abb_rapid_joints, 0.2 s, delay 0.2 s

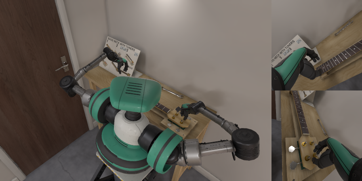R joints 128 52 -127 124 82 -36 29, 445 -81 956, 1 0 -100, 68 73 0, 18, tips 15 31 124, 23 63 125, 7 63 125, -10 41 65, -22 40 59. L joints 112 103 -84 114 88 -74 11, 417 463 1080, -1 0 -100, -100 1 1, 33, tips 15 -23 124, 23 -71 125, 6 -71 125, -10 -40 66, -21 -39 60. Torso joints 248. Base. Camera -370 -400 1890, 56 51 -65, 68 -73 0
T_ROB_R: MoveAbsJ [128.4,51.7,-127.0,124.2,81.6,-35.9,29.1], vmax, fine, tool0;
T_ROB_R: g_MoveTo 17.8;
T_ROB_R: Set_thumb [14.7,30.6,123.9];
T_ROB_R: Set_index [23.3,63.3,125.2];
T_ROB_R: Set_middle [6.6,63.5,125.0];
T_ROB_R: Set_ring [-9.8,41.0,65.2];
T_ROB_R: Set_little [-21.9,39.7,59.2];
T_ROB_L: MoveAbsJ [111.9,102.9,-84.1,113.8,88.4,-74.4,11.0], vmax, fine, tool0;
T_ROB_L: g_MoveTo 33.2;
T_ROB_L: Set_thumb [14.7,-22.6,124.4];
T_ROB_L: Set_index [23.5,-71.1,125.4];
T_ROB_L: Set_middle [6.0,-70.6,125.2];
T_ROB_L: Set_ring [-9.6,-40.4,66.4];
T_ROB_L: Set_little [-21.4,-39.4,59.8];
Set_torso [248.4];
Set_base [0.0,0.0,0.0];

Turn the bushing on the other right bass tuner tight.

T_ROB_R: MoveAbsJ [105.4,54.7,-102.5,111.3,113.5,-50.7,-36.4], vmax, fine, tool0;
T_ROB_R: g_MoveTo 17.4;
T_ROB_R: Set_thumb [14.8,30.4,123.9];
T_ROB_R: Set_index [23.3,63.2,125.2];
T_ROB_R: Set_middle [6.6,63.6,125.0];
T_ROB_R: Set_ring [-9.8,39.9,66.1];
T_ROB_R: Set_little [-20.8,38.7,60.0];
T_ROB_L: MoveAbsJ [111.4,102.9,-83.5,113.7,88.6,-74.4,10.9], vmax, fine, tool0;
T_ROB_L: g_MoveTo 33.3;
T_ROB_L: Set_thumb [14.6,-22.4,124.3];
T_ROB_L: Set_index [23.8,-71.2,124.9];
T_ROB_L: Set_middle [5.9,-70.7,125.2];
T_ROB_L: Set_ring [-9.6,-40.4,66.5];
T_ROB_L: Set_little [-21.1,-39.5,59.6];
Set_base [0.0,-0.1,0.0];
